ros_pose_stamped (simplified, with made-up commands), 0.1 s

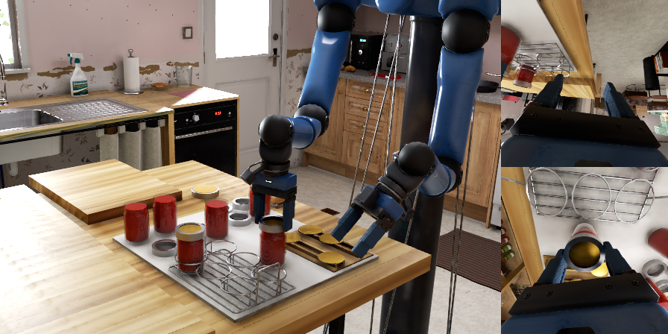R 580 67 120, 0 0 -100, 27 -96 0, 69. L 584 301 152, 65 -21 -73, 32 95 0, 77. Base. Camera 1476 1027 669, -62 -72 -30, -76 65 1
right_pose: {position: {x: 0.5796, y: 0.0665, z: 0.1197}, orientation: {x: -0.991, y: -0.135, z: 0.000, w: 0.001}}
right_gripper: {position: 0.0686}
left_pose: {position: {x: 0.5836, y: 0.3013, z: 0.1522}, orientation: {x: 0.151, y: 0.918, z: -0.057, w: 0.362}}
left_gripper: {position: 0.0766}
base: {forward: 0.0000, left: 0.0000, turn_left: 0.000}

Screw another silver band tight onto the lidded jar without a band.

right_pose: {position: {x: 0.5799, y: 0.0666, z: 0.1153}, orientation: {x: -0.995, y: -0.096, z: 0.000, w: 0.001}}
right_gripper: {position: 0.0633}
left_pose: {position: {x: 0.5835, y: 0.3012, z: 0.1523}, orientation: {x: 0.151, y: 0.918, z: -0.057, w: 0.362}}
base: {forward: 0.0001, left: 0.0002, turn_left: 0.000}
